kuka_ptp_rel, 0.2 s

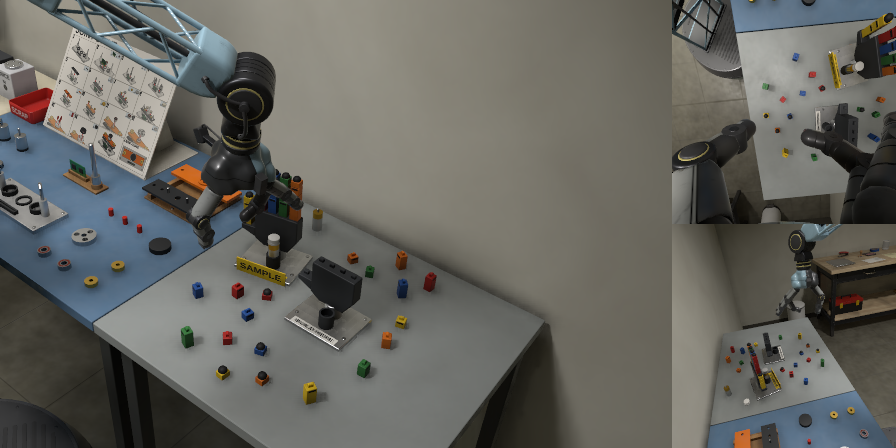R joints 44 19 28 106 -1 64 -43, 598 -177 291, -7 16 -98, 90 44 1, 59, tips 0 -51 175, 30 125 157, 0 31 161, -30 125 157. Torso joints 449. Base. Camera 399 -1164 1022, 30 76 -58, 94 -32 7

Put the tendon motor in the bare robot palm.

PTP_REL {A1 -4.96, A2 1.24, A3 -0.33, A4 -1.90, A5 1.61, A6 -0.74, A7 11.70}
GRIP(46.1)
SET_thumb({thumb_x 0.0, thumb_y 7.3, thumb_z -10.4})
SET_middle({middle_x 0.0, middle_y 0.6, middle_z -0.6})
